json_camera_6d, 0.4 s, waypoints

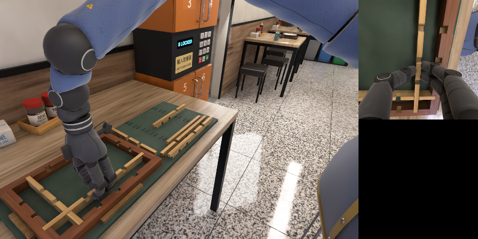R -221 178 559, 3 89 46, 84 23 -50, 7, tips 0 -15 176, 15 15 178, -15 15 178. Base. Camera 489, 4 -86 -50
{"arm": {"position": [-0.221, 0.178, 0.559], "rotation": [0.547, -0.399, 0.736, 0.837, 0.232, -0.496], "gripper": 0.007, "thumb": [0.000, -0.015, 0.176], "index": [0.015, 0.015, 0.178], "middle": [-0.015, 0.015, 0.178]}, "base": [0.000, 0.000, 0.000]}

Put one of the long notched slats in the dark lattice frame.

{"arm": {"position": [-0.222, 0.173, 0.555], "rotation": [0.547, -0.398, 0.737, 0.837, 0.232, -0.496], "gripper": 0.016, "thumb": [0.000, -0.019, 0.177], "index": [0.015, 0.019, 0.178], "middle": [-0.015, 0.019, 0.178]}, "base": [0.000, 0.000, 0.000]}
